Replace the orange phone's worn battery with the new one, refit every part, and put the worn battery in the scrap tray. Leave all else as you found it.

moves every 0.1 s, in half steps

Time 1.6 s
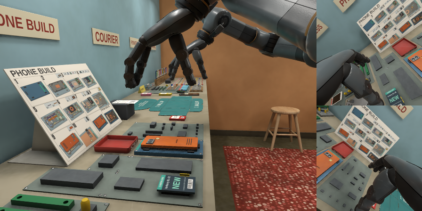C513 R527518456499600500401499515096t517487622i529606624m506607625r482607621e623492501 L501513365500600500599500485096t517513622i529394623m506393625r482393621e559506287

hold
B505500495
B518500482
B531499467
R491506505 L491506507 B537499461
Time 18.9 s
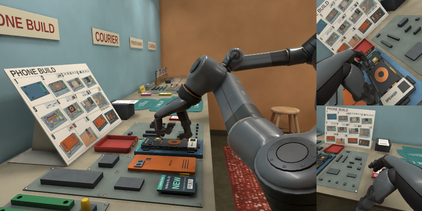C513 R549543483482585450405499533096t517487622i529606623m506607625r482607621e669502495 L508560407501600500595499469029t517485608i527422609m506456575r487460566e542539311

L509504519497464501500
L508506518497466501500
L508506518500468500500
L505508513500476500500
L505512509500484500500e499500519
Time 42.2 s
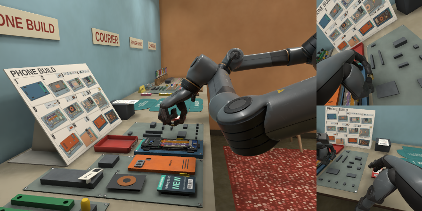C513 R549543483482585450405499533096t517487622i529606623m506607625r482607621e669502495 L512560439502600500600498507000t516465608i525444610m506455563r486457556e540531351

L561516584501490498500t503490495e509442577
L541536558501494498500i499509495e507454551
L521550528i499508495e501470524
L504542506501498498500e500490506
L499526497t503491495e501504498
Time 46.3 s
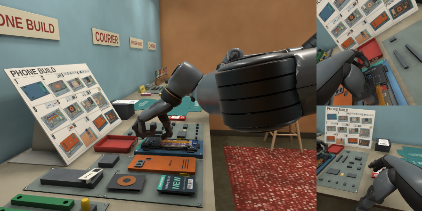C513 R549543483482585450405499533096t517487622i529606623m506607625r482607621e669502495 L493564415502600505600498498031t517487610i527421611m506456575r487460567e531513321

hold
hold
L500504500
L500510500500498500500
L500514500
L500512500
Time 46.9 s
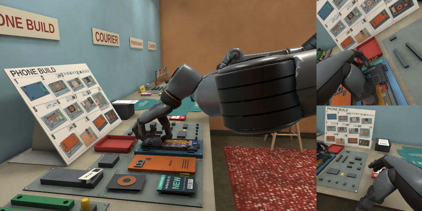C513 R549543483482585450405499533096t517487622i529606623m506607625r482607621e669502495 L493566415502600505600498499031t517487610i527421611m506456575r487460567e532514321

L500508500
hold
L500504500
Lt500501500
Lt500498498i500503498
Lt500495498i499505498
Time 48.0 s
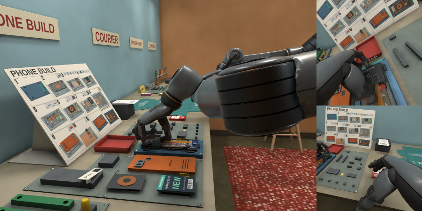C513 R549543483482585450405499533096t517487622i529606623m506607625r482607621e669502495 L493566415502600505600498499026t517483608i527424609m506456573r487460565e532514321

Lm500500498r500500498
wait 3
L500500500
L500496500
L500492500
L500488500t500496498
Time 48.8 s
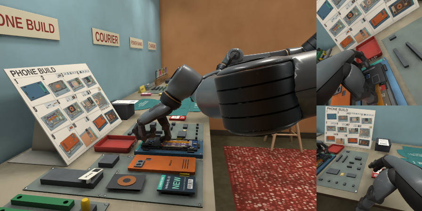C513 R549543483482585450405500533096t517487622i529606623m506607625r482607621e669502495 L493566415502600505600498499026t517483608i527425609m506456572r487460564e532514321

L502480501
L503478499
hold
L498496499
hold
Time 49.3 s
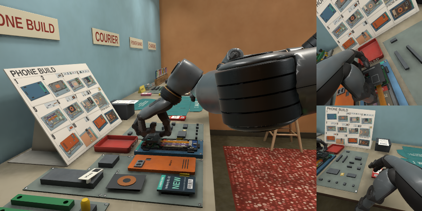C513 R549543483482585450405499533096t517487622i529606623m506607625r482607621e669502495 L493562415502600505600498499025t517482607i527424609m506456572r487460564e531513321

L500498500
hold
hold
L488492488t501496500i500505499
L473484476
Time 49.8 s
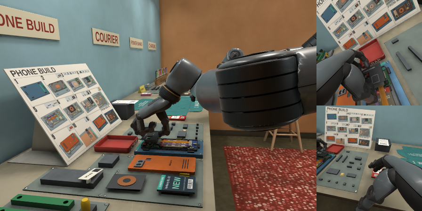C513 R549543483482585450405499533096t517487622i529606623m506607625r482607621e669502495 L491561413502600505600498499025t517482608i527424609m506456572r487460564e531512320

L451484456501498503500m500500499r500499499
L433490442
L424496432e508488456
L421502428501500503500e509490456
L423508431501498503500m500500499e511498463
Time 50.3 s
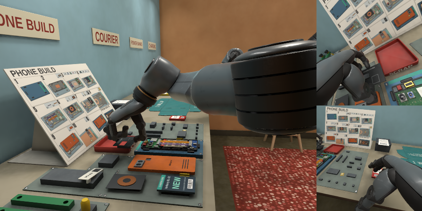C513 R549543483482585450405499533096t517487622i529606623m506607625r482607621e669502495 L473560397500600506600500500025t517483608i527425609m506456571r487459563e533510310

L430514439501498503500r500500499e510502472
L454528459e504506486
L480540481
L495534496
L500522500
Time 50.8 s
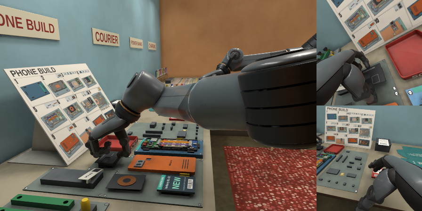C513 R549543483482585450405499533096t517487622i529606623m506607625r482607621e669503495 L464567390499600506600500501025t517483608i527425609m506456570r487459562e534512307

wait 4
Lt501498500i500502500m500500501r500500501
Lt500502501i500499501m500500503r500501503
L500502500t500504502i500496502m500500505r500501504
Lt500505502
Li500496501r500500502
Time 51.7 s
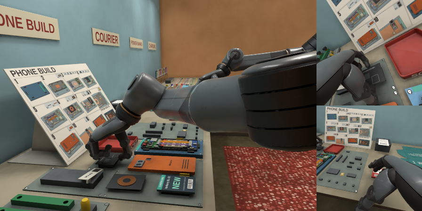C513 R549543483482585450405499533096t517487622i529606623m506607625r482607621e669503495 L464568390499600506600501501031t517486610i527421611m506456575r487460566e534513307

hold
Li500499500
L500498500i500501500
L500490500i500501500
L500484500
L500480500
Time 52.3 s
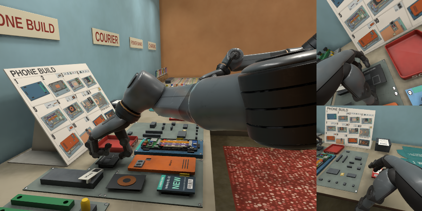C513 R549543483482585450405499533096t517487622i529606623m506607625r482607621e669503495 L464566390499600506600501501032t517487610i527420611m506456575r487460567e534512307

L500482500
L500488500
hold
hold
hold
L506492502500506500500t500497499i500501500
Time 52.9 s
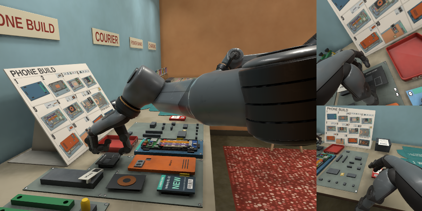C513 R549543483482585450405499533096t517487622i529606623m506607625r482607621e669503495 L464564390499600506600501501032t517487610i527420611m506456575r487460567e534511307

L510486506499514502500t500497500i500503500m500500499r500500499
L517486511499522502500t500498498i500502498m500499500r500500501
L521492517500530500500t500499500i500501500m500499500r500499500
L524494521500534500500t501496499i500504499m500500498r500500498
L526496520499536502500t500499500i500499500m500501500r500500499
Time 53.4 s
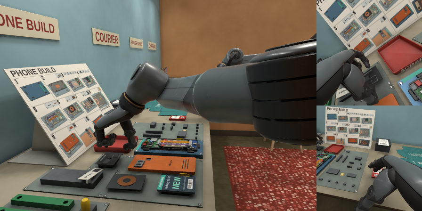C513 R549543483482585450405499533096t517487622i529606623m506607625r482607621e669503495 L469561393500600506598501479028t517484609i527423611m506456574r487459566e535510304

L526496520499536502500t500498500i500502499m500501499e506492485
L526498522500536500500t500500499i500500499m500500501r500500501e505488487
L524498521500536500500r500500501
L526500520500536500500
L526498520499536502500
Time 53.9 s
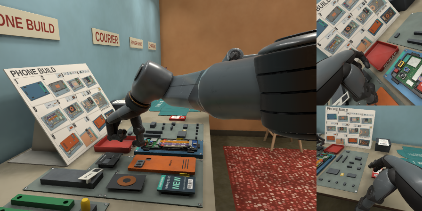C513 R549543483482585450405499533096t517487622i529606623m506607625r482607621e669502495 L476561399501600505585502447026t518483608i527425609m506456574r487460566e536508301

L526498520499536502500
L526498522502536501500
L526500522500538500500
L526500520500536500500
L526500522499536502500
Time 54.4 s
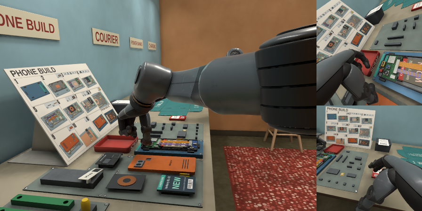C513 R549543483482585450405499533096t517487622i529606623m506607625r482607621e669502495 L483561404501600505562503422026t518483608i527425609m506456575r487460567e536507301

L526500522499536502500
L526500520500536500500e496492509
L526500520500538500500e495492511
L526502522499538502500e492496518
L526504522499536502500e492498520
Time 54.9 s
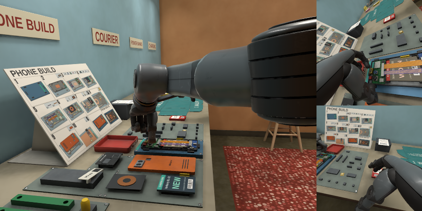C513 R549543483482585450405499533096t517487622i529606623m506607625r482607621e669502495 L490561410501600504532503405026t518483608i527425609m506456575r487460567e535506304

Re497498501 L526502520500536500500e495506517
L525504519500534500500e493508523
L521506517499532502500
L518510514499526502500
L511512509500516500500
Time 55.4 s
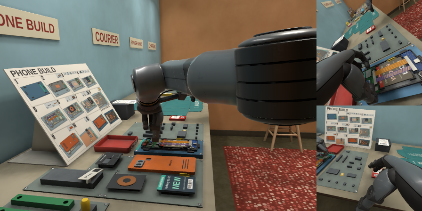C513 R549543483482585450405499533096t517487622i529606623m506607625r482607621e669502495 L496562415501600503502503400026t518483608i527425609m506456575r487460567e533507309

L507510503498508499500
hold
L500498500500500500500
hold
L500500500
hold
L500504500
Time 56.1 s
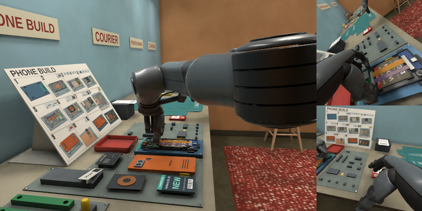C513 R549543483482585450405499533096t517487622i529606623m506607625r482607621e669502495 L497564416501600503499503400026t518483608i527425609m506456575r487460567e533508310

L498510499
L498514499
L500514500
L500510500
hold
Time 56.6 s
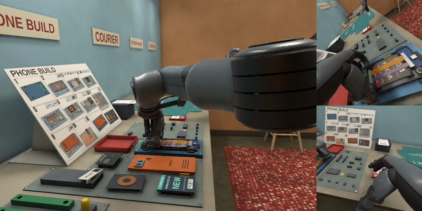C513 R549543483482585450405499533096t517487622i529606623m506607625r482607621e669502495 L497566416501600503499503400026t517483608i527425609m506456575r487460567e533509311

hold
Lt500497500i500503500
Lt500495500i500505500
Li500505500
Li500505500
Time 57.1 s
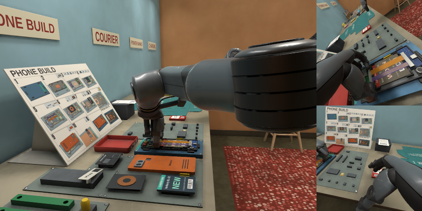C513 R549543483482585450405499533096t517487622i529606623m506607625r482607621e669502495 L497566415501600503499503400021t517480608i526429609m506456575r487460567e533509311

Lt500499500i500502499
Lt500498499i500503498m500500498r500500498
Lt501496499i500505498
Lm500500497r500500497
Lt500495499i499506498m500500497
Lt500494499i499507498r500499498
Lm500500498r500499498
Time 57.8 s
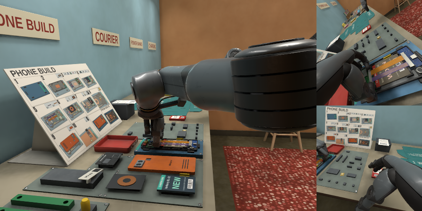C513 R549543483482585450405499533096t517487622i529606623m506607625r482607621e669502495 L497566415501600503499503400020t517480608i526429609m506456570r487459563e533509311

Lt501493498i500508497m500500498
hold
L500498500t501492498i499509497r500500498
L500496500
L500492500t501490497i499511496m500500498
L500488500
L500482500t501488497i499512495r500500499
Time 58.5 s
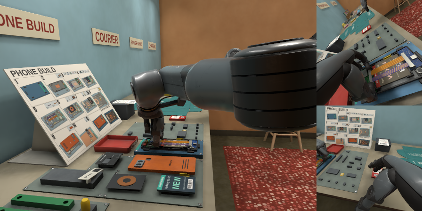C513 R549543483482585450405500533096t517487622i529606623m506607625r482607621e669502495 L497566416502600503499503400020t517480608i526429610m506456567r487459560e533509311

L500476500t501487496i499513494m500500499r500499499
L503488499
L500496500t502486496i499514494m500500499r500499499
hold
Lt503484495i499515493m500499498r500500498
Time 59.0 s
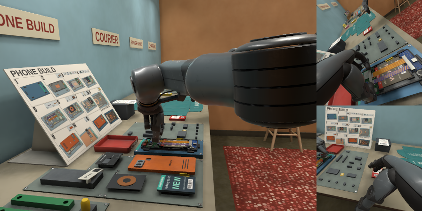C513 R549543483482585450405499533096t517487622i529606623m506607625r482607621e669502495 L497563415501600503499503400020t516480608i526430610m506456566r487457559e533508310

L501498503t503485495
L508492512t502487496i499512494
L518484525t502489496i499511495m500500499
L532484544t502491497i499510496
L544490561i499509496r500499499
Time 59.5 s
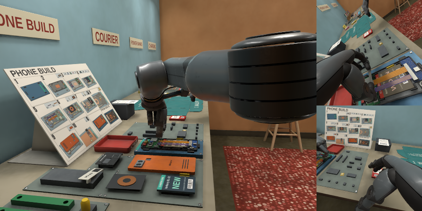C513 R549543483482585450405499533096t517487622i529606623m506607625r482607621e669502495 L500560421501600503499503400021t517480608i526430610m506455564r487458557e532507313

L552498573t501492498i499508497e491494548
L555502577t501493498e492494555
L553510572i499507497e494502556
L546518562e498510547
L528530538e500516532
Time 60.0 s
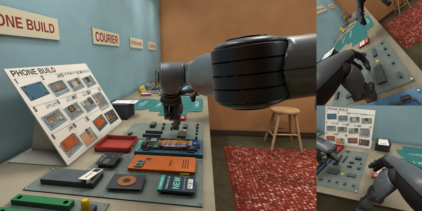C513 R549543483482585450405499533096t517487622i529606623m506607625r482607621e669502495 L514562440501600502499502400021t517480608i526430610m506455564r486457556e530508327

L509532515t501494498
L502530501
L499518497
L499508497
L500502500
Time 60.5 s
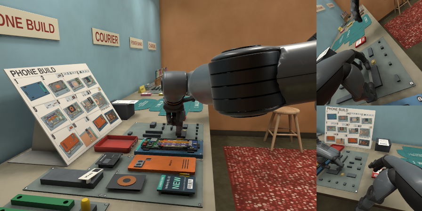C513 R549543483482585450405499533096t517487622i529606623m506607625r482607621e669502495 L515568442501600503499503400021t517480608i526429610m506455564r486457556e531510329

Li499507497
hold
Lt501496499i500505498
Lt500499500i500502500
Lt500501500i500499500
Lt500502500
Lt500503500i500497500
Lt500503500i500497500
L500500500i500496500m500500501r500501501
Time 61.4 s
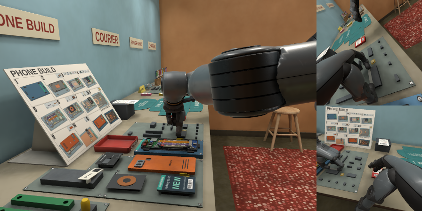C513 R549543483482585450405499533096t517487622i529606623m506607625r482607621e669502495 L515568442501600503499503400025t517483608i526427610m506455564r486457556e531511329

Lm500501505r500501505
Lm500500506r500501505
Lm500500506r500501505
L500498500i500500499m500500506r500501505
L500492500m500501505r500501505
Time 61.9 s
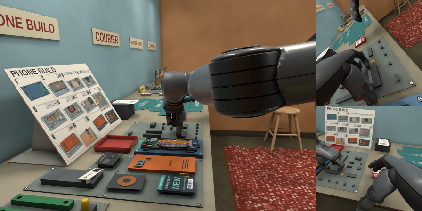C513 R549543483482585450405499533096t517487622i529606623m506607625r482607621e669502495 L515568442501600503499503400027t517483608i527424609m506456571r487459563e531511329

L500484500t500499500r500501504
L500480500
L501482498
L501490498
hold
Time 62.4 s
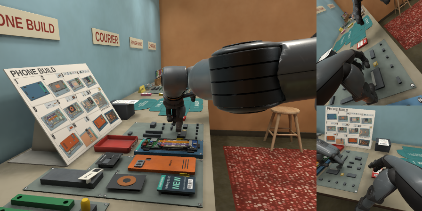C513 R549543483482585450405499533096t517487622i529606623m506607625r482607621e669502495 L515564442501600503499503400026t517483608i527424609m506457574r487460567e530509329

hold
L502488484
L507480462
L513482432
L517490407497500501500e511480411
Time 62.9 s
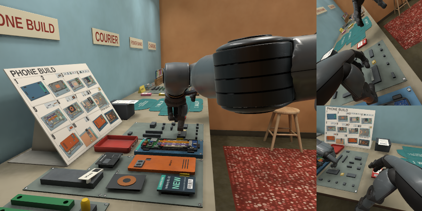C513 R549543483482585450405499533096t517487622i529606623m506607625r482607621e669502495 L517561434501600503499503400025t517483608i527424609m506457574r487460567e531507320

L517498397496500500500
L517504401
Re500490500 L515512426
L511518453498500499500
L505514478
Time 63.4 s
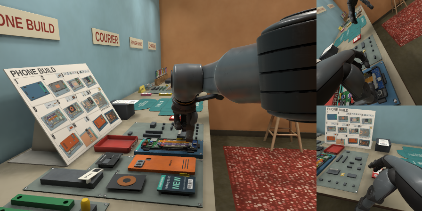C513 R549543483482585450405499533096t517487622i529606623m506607625r482607621e669502495 L521563412500600501499501400025t517483608i527424609m506457574r487460567e536504300

L500508494
L500500500498500499500
hold
hold
L498508499
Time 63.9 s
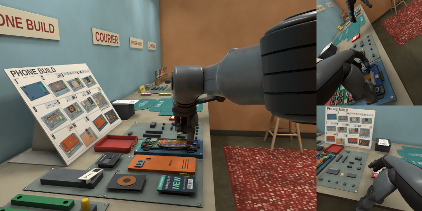C513 R549543483482585450405499533096t517487622i529606623m506607625r482607621e669502495 L521564411501600500499500400025t517483608i527424609m506457574r487460567e536504300

L498514499
L500514500
L500512500
hold
hold
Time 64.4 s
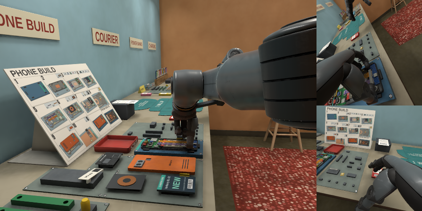C513 R549543483482585450405499533096t517487622i529606623m506607625r482607621e669502495 L521566411501600500499500400025t517482608i527424609m506457574r487460567e536506300

hold
Lt501498500i500503500
L500502500t500495500i499505500
hold
Li499505500
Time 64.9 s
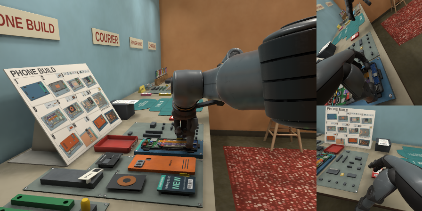C513 R549543483482585450405499533096t517487622i529606623m506607625r482607621e669502495 L521566411501600500499500400021t517480607i526429609m506457574r487460567e536506300

Lt500501500i500501500
Lt501497499i500505498m500500499r500500499
Lt501491498i499509496m500500497r500500497
L500500500t501487497i499512495
L500498500m500500497r500500497
